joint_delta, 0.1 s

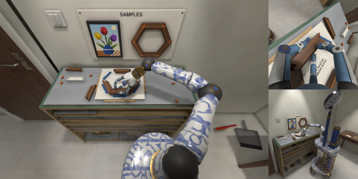R joints 42 86 96 105 -55 58 30, 481 252 83, -12 71 -70, 91 35 21, 36, tips 0 -29 146, 18 10 144, -24 15 146. Torso joints 504. Base. Head 0 52. Camera 16 151 662, 62 0 -78, 0 -100 0

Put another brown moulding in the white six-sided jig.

R499495488505489490506485t500505498i500500500m504492498 E499500
